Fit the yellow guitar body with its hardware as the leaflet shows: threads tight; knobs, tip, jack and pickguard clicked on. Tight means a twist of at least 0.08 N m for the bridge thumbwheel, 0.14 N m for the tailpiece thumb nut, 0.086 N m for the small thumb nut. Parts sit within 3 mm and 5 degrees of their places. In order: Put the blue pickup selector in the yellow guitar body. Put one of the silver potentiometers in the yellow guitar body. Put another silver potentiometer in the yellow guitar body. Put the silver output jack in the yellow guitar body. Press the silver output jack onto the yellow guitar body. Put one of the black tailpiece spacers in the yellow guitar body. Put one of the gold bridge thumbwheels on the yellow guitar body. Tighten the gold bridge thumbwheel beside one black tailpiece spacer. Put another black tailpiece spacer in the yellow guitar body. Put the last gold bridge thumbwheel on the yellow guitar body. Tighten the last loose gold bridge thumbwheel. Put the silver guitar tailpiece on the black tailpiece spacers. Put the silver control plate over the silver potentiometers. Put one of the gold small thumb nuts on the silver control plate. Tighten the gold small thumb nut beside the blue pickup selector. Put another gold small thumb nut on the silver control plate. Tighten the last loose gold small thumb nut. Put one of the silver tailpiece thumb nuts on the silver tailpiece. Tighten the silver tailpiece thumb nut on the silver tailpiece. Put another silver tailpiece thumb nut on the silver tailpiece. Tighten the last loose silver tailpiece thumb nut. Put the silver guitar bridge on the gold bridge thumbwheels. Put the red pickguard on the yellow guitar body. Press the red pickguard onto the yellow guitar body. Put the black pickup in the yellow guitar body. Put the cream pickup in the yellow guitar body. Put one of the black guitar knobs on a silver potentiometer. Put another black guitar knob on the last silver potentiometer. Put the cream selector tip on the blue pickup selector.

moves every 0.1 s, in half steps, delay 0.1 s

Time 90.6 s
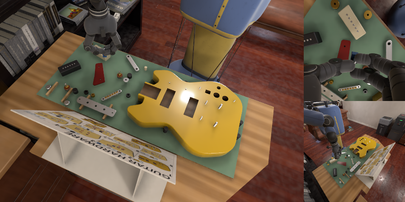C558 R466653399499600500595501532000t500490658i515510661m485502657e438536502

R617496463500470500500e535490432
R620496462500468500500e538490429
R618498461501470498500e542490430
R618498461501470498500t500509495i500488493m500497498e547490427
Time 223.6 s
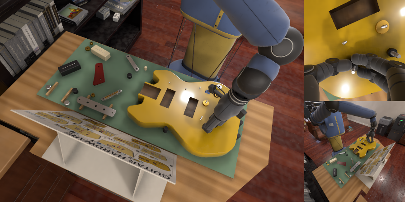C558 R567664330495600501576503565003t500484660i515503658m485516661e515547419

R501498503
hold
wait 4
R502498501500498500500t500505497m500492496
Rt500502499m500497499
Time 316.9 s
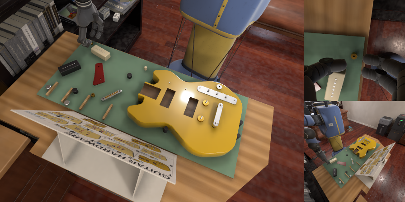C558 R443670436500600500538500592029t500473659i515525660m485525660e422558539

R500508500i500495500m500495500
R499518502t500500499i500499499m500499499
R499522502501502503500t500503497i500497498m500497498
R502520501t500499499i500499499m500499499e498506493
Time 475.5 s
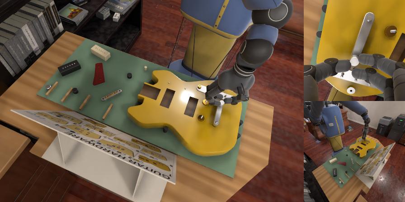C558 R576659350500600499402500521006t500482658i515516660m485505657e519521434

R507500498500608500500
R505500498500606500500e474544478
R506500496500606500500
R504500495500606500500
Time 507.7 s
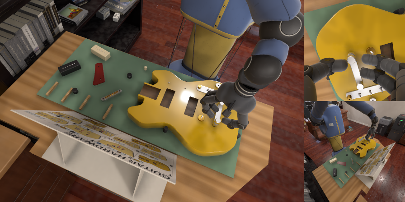C558 R567653330496600503420496560024t500476658i515523660m485522660e535521430

R501500503501414496500
R499502504499416496500e492502499
R501500503499416496500e493500502
R501500503499416496500e494502500
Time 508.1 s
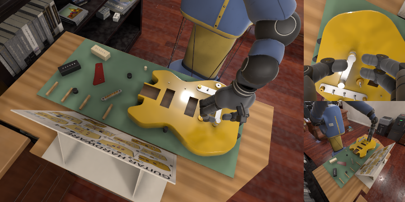C558 R567654331498600502400498501024t500476658i515523660m485522660e536520431

R501502503499418497500e483510494
R501504503499430497500e468520489
R501502503501460498500
hold
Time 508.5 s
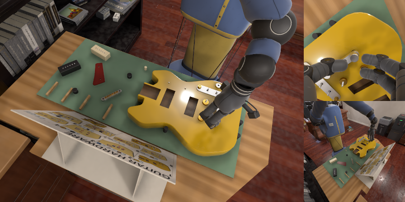C558 R567655331500600501416500446024t500476658i515523660m485522660e532521431

hold
R502498501
hold
hold
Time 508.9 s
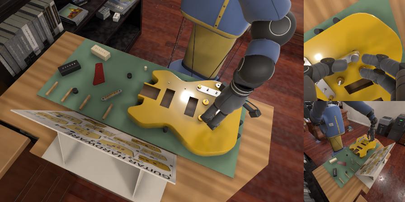C558 R567655331500600501419501441024t500476658i515523660m485522660e532521431

hold
R502498501
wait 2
R501500503498500499500t500502501i500498500m500499501
R501504503496500499500t500502500i500498499m500499500
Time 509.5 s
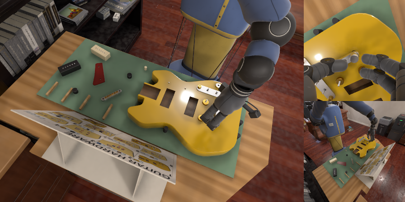C558 R567655330500600501419501442024t500476658i515523660m485522660e532521430

R501510503t500501500i500499500m500501500
R501514503m500499500
R502512501
R502508501m500499500
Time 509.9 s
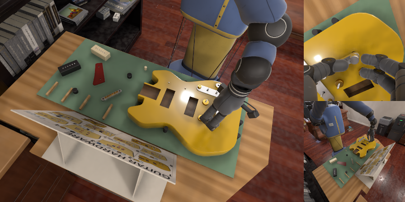C558 R567657331501600499419501442022t500477658i515521660m485522660e530522430

hold
R501500503
hold
hold
hold
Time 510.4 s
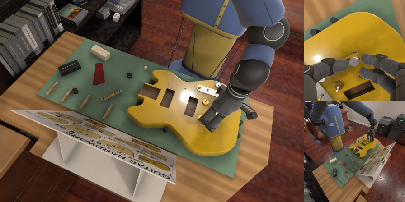C558 R567659331501600499419501442021t500477658i515521660m485521660e530523430

hold
R501496503
hold
R503496503
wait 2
R499498502t500504500i500496500m500496500
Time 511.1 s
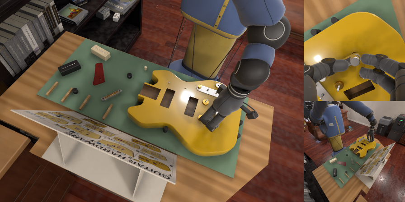C558 R568659331501600499419501442021t500477658i515521660m485521660e530522430

R499498502499502502500t500505500i500495500m500495500
R500498500i500495500m500495500
Rt500503500i500495500m500495500
R502498501502502501500t500498500i500500499m500495500
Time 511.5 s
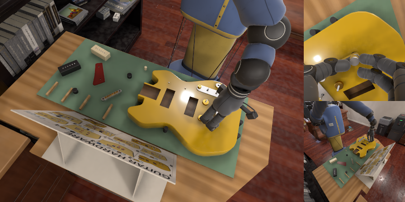C558 R567659331500600499418500442013t500481659i515517661m485516660e530522430

R502498501502504501500m500495500e494514492
R502498501500514500500m500495500e479524488
R501498503500528500500m500495500e466530488
R503498503500562500500t500502500i500499500m500500499
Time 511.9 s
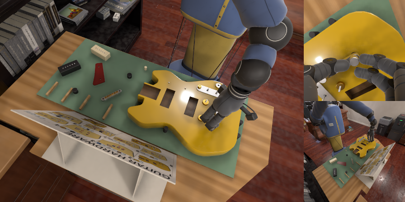C558 R567659331500600500414500448012t500479659i515518660m485510660e529524429

R507498505500594500500t500506498i500497499m500499498
R509498503500608500500t500508497i500495498m500497498
R508500501500612500500t500508496i500494498m500496498
R507500498500612500500i500494498m500496499
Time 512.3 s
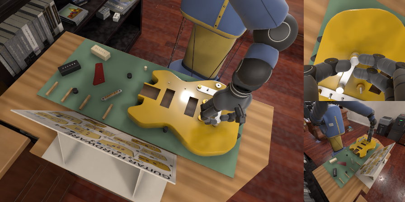C558 R569658331501600499401501512007t500483658i515517659m485507658e520531426

R507500498500612500500
R505500498502604501500
R505500498502594501500t500507497i500493497m500498500e491538482
R503500497500586500500e494528487
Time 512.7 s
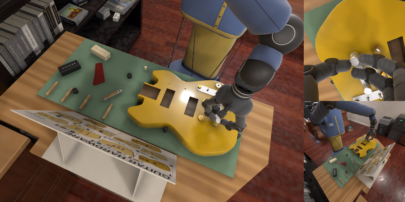C558 R570658330500600500438500579005t500483658i515516660m485504657e514541423

R503500497500592500500
R501502496500602500500
R502502494500608500500
R499502496500606500500e488542485
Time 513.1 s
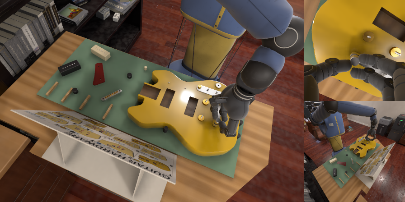C558 R570658329500600500504500600004t500483658i515517660m485503657e512547420

R499502496500606500500
R497502497500608500500
R497502497501606498500
R496502499498604499500
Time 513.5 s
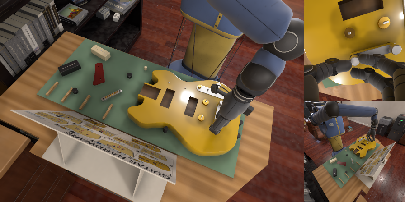C558 R570658328500600500573500568004t500483658i515517660m485503657e509555417

R496502499498602499500e488534492
R497502501500600500500
R497502501500598500500e496522494
R497502501500598500500e496512499
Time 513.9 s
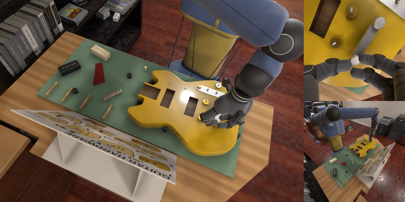C558 R568658327500600500600500509004t500484658i515517660m485503657e506562416

R497502501500598500500e498506499
R497502503500598500500i500491496e496506501
R499502504498598499500e496502501
R499502504498598499500e496504501
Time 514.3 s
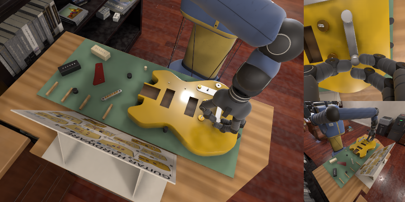C558 R567659328500600500576500435004t500484658i515517660m485503657e505563416

R499502504500598500500e496506501
R501502504500598500500e498506499
R501502504500600500500e498504499
R502502505500598500500e496506501
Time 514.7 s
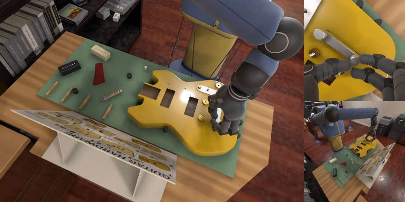C558 R566659329500600500523500403004t500483658i515517660m485503657e504563417

R502502505500592500500e498504499
R501502503500560500500
hold
hold
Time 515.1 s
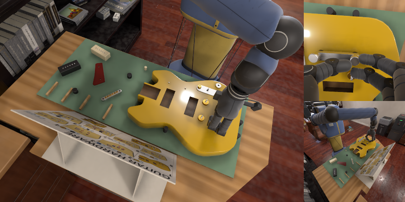C558 R567659330500600500462500407004t500483658i515517660m485503657e503563417

hold
R501500498497498501500t500503499i500496499e504492501
R501498498497490501500t500501500i500499500e508482503
R501498496500456500500t500499500i500502500m500502500
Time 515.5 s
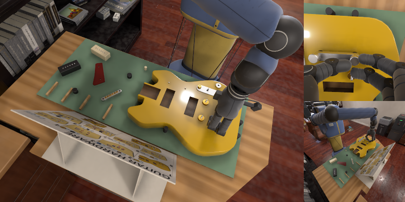C558 R567659330500600500462500407004t500483659i515516660m485503657e503563417

R502500494500420500500t500497500i500504500m500503500e514476503
R503500492500400500500t500496499i500504500m500505500
R503496492497398501500t500494500i500506500m500511501
R504496495497400501500i500503500m500514502e520470505
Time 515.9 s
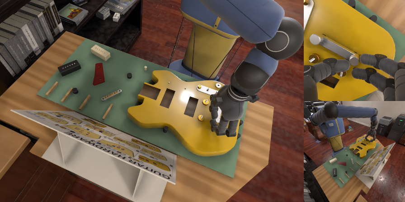C558 R566659328500600500518500402012t500479658i515520660m485507657e505557418

R505496498499398502500t500499500i500499500
R508496496499394502500t500501500i500498500m500507501e528466504
R508498496500396500500m500503501
R507498498500396500500t500501500e530466506
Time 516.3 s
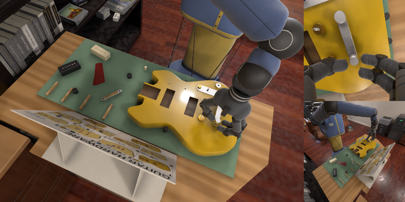C558 R567659327500600499581499441021t500477658i515521660m485520659e510550420

R506498500499396502500
R508496501499392502500
R508496503500390500500e533462509
R507496505500390500500
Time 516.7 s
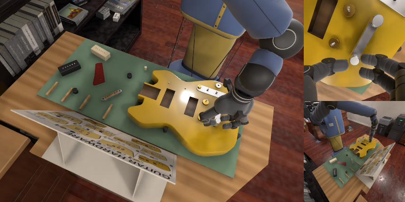C558 R569659327500600500599500515021t500477658i515521660m485520660e516542422

R508496507499386502500
R508498507497386501500
R506498506498386499500e537460515
R504496508500384500500
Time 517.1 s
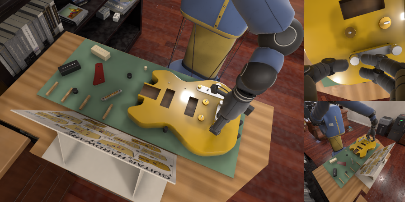C558 R570659328500600499556501583021t500477658i515521660m485520660e524532425

R503496510499386502500
R501498509500396500500
R497498508500408500500
R497498508500414500500e519486507
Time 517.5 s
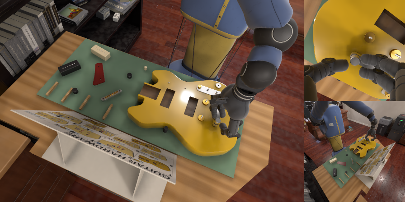C558 R570659329500600500480500598021t500477658i515521660m485520660e533524428

R498498506498414499500e501496503
R498498506498414499500e492504499
R496498505500416500500e496502499
R496498505499418502500e494504498
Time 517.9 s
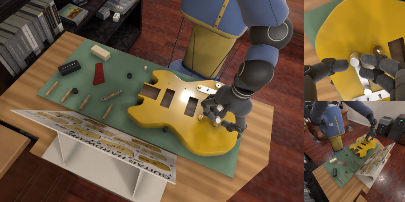C558 R570659330501600499426501568021t500477658i515521660m485520660e535521430

R497496503499418502500e496502499
R497498503499416502500e496504499
R497498503500416500500e497504497
R497500503500418500500e501504498
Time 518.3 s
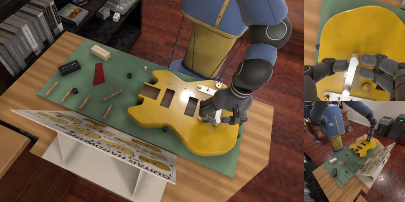C558 R568659331500600499401500513021t500477658i515521660m485520660e534521430

R496498501499418502500e499506496
R496498499499418502500e499506496
R496498499500422500500e498508495
R498498499500448500500
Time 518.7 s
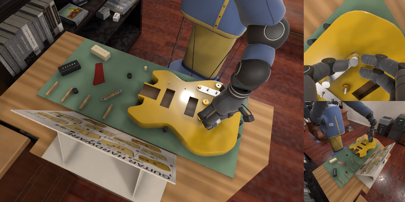C558 R567659330500600499411500455021t500477658i515521660m485520660e534520431

hold
R501498503
R501498503500500500500
hold
Rt500503500i500497500m500497500
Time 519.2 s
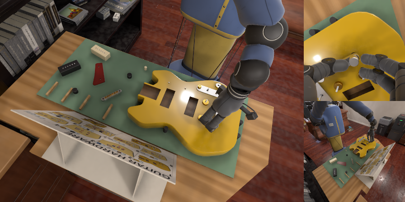C558 R567659330501600499419500441021t500477658i515521660m485520660e535520431

Rt500505500i500495500m500495500e490510492
R503498503500502500500i500495500m500495500
Rt500499500i500495500m500495500e488512492
R501498503500502500500i500499500m500495500
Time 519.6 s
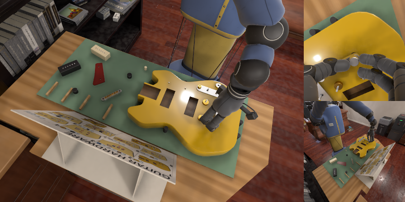C558 R567659330501600499419500441014t500480659i515517660m485516660e533521430

R501498503500502500500m500495500
R503500503500504500500i500501500m500495500
R503498503500512500500m500495500
R503498503502526501500t500503499i500498499m500500499
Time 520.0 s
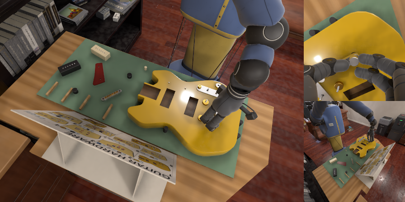C558 R567659331501600499418500443012t500479659i515517660m485511660e532521430

R503498503502560501500t500505498i500496498m500499498
R507500505500594500500t500507497i500493497m500498498
R508498503500612500500t500506497m500497498
R508498501500612500500t500506498i500493498m500496499
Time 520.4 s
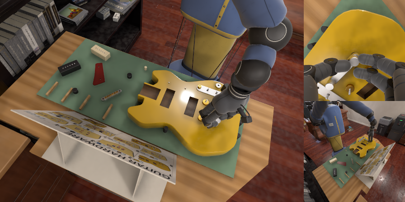C558 R568659331501600500402501481008t500482658i515516660m485508658e527525429

R508498501500612500500
R509498499500612500500t500507497i500492497
R507500498500612500500m500498500
R506500496500612500500t500507497i500491497
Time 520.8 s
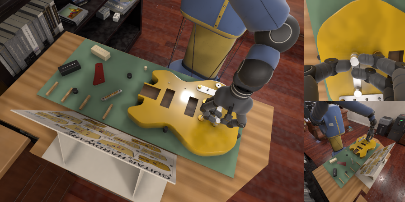C558 R569659331501600499420501560006t500482658i515516661m485505657e519534425

R506500496501610498500
R504500495501608498500e484548479
R504502495502608501500
R502502494502606501500
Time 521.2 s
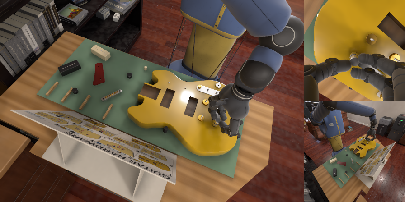C558 R570659330501600499478501598005t500483659i515516661m485503657e513544421

R501502496500606500500
R499502496500606500500
R497502497500608500500e485542488
R497502497500606500500
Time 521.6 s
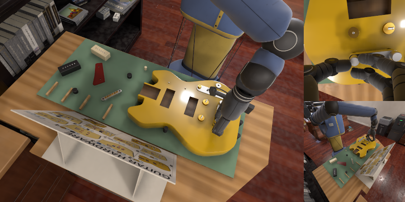C558 R570659328500600500561500579004t500483659i515516661m485503657e510553418

R496502499500604500500
R496500499498602499500
R496502501498604499500e486534493
R497502501500600500500i500490495
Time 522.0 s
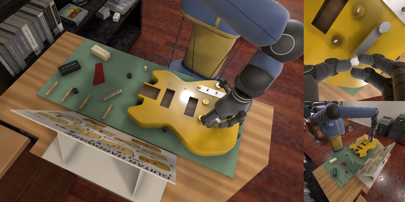C558 R569659327500600500599500514004t500483659i515516661m485503657e507560416

R497502501500598500500e496522494
R497502503500598500500e494512498
R497500503500598500500e496504501
R499500504500598500500e495504502
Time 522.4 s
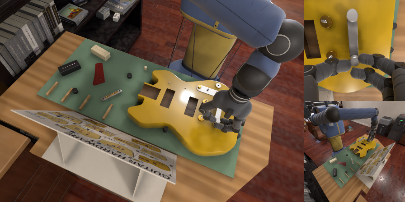C558 R567659328500600500583500445004t500483658i515516661m485503657e505564416

R498500506500600500500e496506501
R500500506500598500500e496504501
R500500506500598500500e496504501
R502500507500598500500e495502502
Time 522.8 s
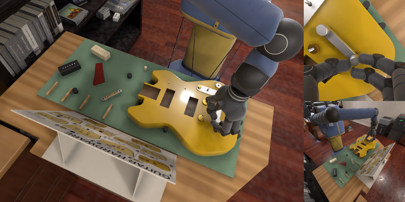C558 R567659329500600500527500404004t500483658i515516661m485503657e503564416

R502500507500596500500e497502501
R502500505500568500500
R501500503500528500500
hold
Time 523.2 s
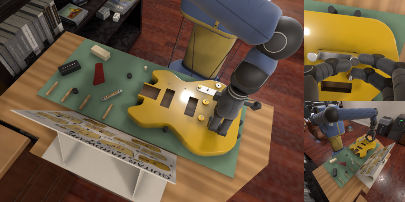C558 R567659330500600500464500407004t500483658i515516661m485503657e502564417

hold
R502498501500500500500
hold
hold
hold
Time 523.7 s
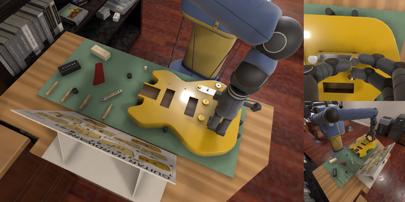C558 R567659330501600500461500408004t500483659i515516661m485503657e502564417

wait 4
R502498501500498500500t500505498i500492496e504496499
R502500501500490500500t500502499i500497498e509480503
R501500496499458502500t500499500i500501500m500501500e526444511
R499498496499426502500t500498500i500502500m500502500e533432514
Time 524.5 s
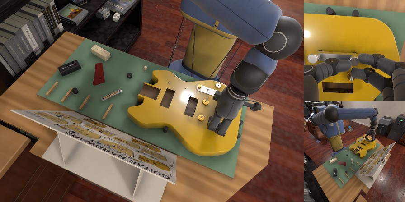C558 R567659330501600500464500407005t500483659i515516661m485503657e503562417

R502498494500408500500t500497500i500504501m500504500
R502498494500400500500t500496500i500504500m500505500e523466508
R502498494498400499500t500494500i500505500m500514502
R504494495498404499500i500502499m500513502e525466507
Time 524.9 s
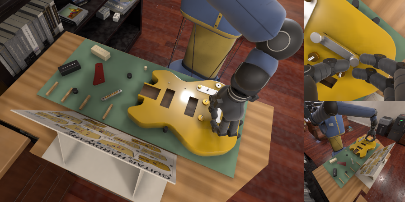C558 R567659329500600500525500403012t500479659i515520661m485507657e509550420

R505496498500410500500t500500499i500500499m500510502
R507496498499410502500t500502500m500505501e521482501
R507498498499402502500
R507498498500396500500e530472506
